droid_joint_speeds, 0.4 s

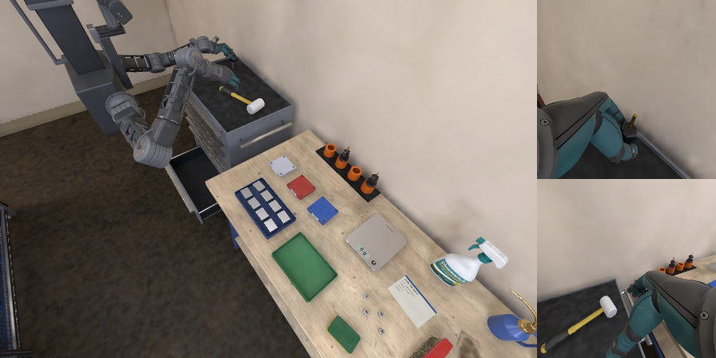R joints 12 97 28 118 96 -79 82, 456 -361 1246, 28 53 -80, 82 -57 -9, 96, tips 15 -12 123, 21 106 124, 4 106 125, -13 107 122. L joints 63 19 -46 78 10 -74 111, 783 140 1045, 64 -42 -64, -55 -83 0, 19, tips 15 -23 124, 15 -69 125, 6 -44 74, -10 -40 66. Torso joints 279. Base. Camera 46 -1231 1846, 36 44 -82, 81 -58 5

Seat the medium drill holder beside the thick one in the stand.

[0.00, 0.00, 0.00, 0.00, 0.00, 0.00, 0.00, 0.00, 0.000, 0.000, 0.000, 0.000, 0.000, 0.000, 0.000, 0.000, 0.000, 0.000, 0.000, 0.000, 0.00, 0.00, 0.00, 0.00, 0.00, 0.00, 0.00, 0.85, 0.000, 0.003, 0.000, 0.001, 0.015, 0.000, 0.000, 0.000, 0.000, 0.000, 0.000, 0.000, 0.000, 0.000, 0.000, 0.000]
